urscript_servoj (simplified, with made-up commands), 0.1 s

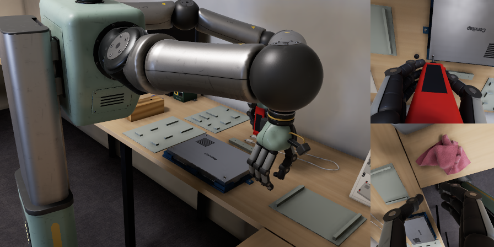R joints 139 78 -137 134 -84 7 -37, 355 -379 1032, 0 -1 -100, -100 0 0, 36, tips 0 -28 145, 23 26 146, 0 26 147, -23 26 147. L joints 95 -7 -116 49 -71 21 73, 630 -28 950, 1 -2 -100, -24 97 -2, 35, tips 0 28 144, 23 -23 146, 0 -25 145, -23 -21 146. Torso joints 799. Base. Camera -230 -948 1532, 46 78 -42, 87 -50 2
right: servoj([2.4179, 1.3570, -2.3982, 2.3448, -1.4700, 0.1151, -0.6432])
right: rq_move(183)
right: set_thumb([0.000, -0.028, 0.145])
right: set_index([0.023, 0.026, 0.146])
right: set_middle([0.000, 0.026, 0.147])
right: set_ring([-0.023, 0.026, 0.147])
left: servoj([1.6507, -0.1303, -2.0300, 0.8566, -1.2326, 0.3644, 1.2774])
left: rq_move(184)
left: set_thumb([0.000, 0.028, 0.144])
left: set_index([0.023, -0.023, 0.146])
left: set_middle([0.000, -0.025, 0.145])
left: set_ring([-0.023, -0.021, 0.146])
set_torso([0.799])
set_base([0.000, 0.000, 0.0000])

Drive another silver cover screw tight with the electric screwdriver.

right: servoj([2.4176, 1.3551, -2.3979, 2.3429, -1.4694, 0.1164, -0.6438])
right: rq_move(184)
right: set_middle([0.000, 0.025, 0.147])
left: servoj([1.6421, -0.1308, -2.0331, 0.8563, -1.2258, 0.3588, 1.2782])
left: rq_move(214)
left: set_thumb([0.000, -0.010, 0.126])
left: set_index([0.023, -0.003, 0.140])
left: set_middle([0.000, 0.001, 0.135])
left: set_ring([-0.023, -0.002, 0.138])
